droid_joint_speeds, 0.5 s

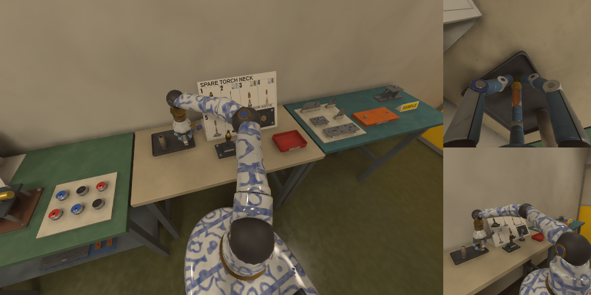R joints 37 73 77 74 -70 83 -70, 626 -22 26, 0 -1 -100, -23 97 -1, 15, tips 0 -16 146, 13 7 146, -14 7 146. Torso joints 477. Base. Camera 7 113 678, 56 -32 -76, -49 -87 0

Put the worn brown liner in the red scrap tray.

[0.06, -0.22, 0.14, -0.06, 0.16, 0.22, -0.07, 0.83, 0.000, -0.007, 0.000, 0.008, 0.006, 0.001, -0.007, 0.005, 0.000, -0.001, 0.000, 0.000, 0.000]
